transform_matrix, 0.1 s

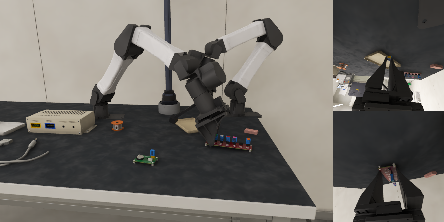R 388 119 14, 21 49 -85, -92 38 -1, 39. L 126 134 48, 43 -25 -87, 52 86 1, 11. Camera 1138 -41 325, -96 2 -27, 3 100 -1
right matrix: -0.320 -0.924 0.207 0.388 -0.784 0.381 0.489 0.119 -0.531 -0.006 -0.847 0.014; gripper: 0.039
left matrix: -0.743 0.515 0.427 0.126 0.453 0.857 -0.246 0.134 -0.493 0.010 -0.870 0.048; gripper: 0.011

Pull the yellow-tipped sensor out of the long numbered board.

right matrix: -0.320 -0.924 0.208 0.388 -0.783 0.381 0.492 0.120 -0.534 -0.006 -0.845 0.014; gripper: 0.034
left gripper: 0.008
